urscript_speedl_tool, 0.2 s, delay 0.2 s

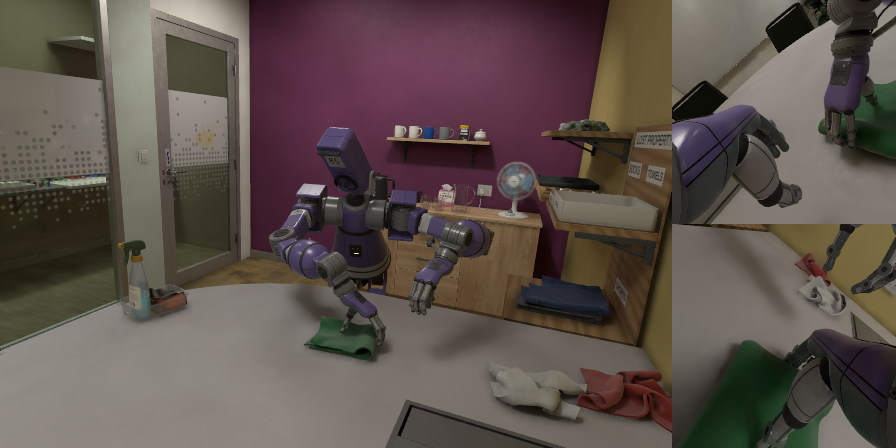R 100 581 1093, -3 100 1, 93 3 -35, 96, tips 15 -11 123, 21 101 126, 4 105 126, -13 105 121. L 258 463 1044, -6 100 -6, 72 9 69, 46, tips 15 -16 124, 21 -78 125, 4 -77 126, -13 -78 121. Base. Camera 617, 1 22 97, 100 -4 0

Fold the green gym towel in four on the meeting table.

speedl(in_tool([0.008, 0.011, -0.004, -0.25, -0.13, -0.08]), a=5) # right
rq_move(8) # right
set_thumb([0.000, 0.012, 0.002]) # right
set_index([-0.001, 0.005, 0.001]) # right
set_middle([-0.001, -0.005, 0.000]) # right
set_ring([0.000, -0.001, 0.000]) # right
speedl(in_tool([0.000, 0.000, 0.000, 0.00, 0.00, 0.00]), a=5) # left
rq_move(131) # left
set_thumb([0.000, 0.000, 0.000]) # left
set_index([0.000, 0.000, 0.000]) # left
set_middle([0.000, 0.000, 0.000]) # left
set_ring([0.000, 0.000, 0.000]) # left
set_base([0.000, 0.000, 0.00])
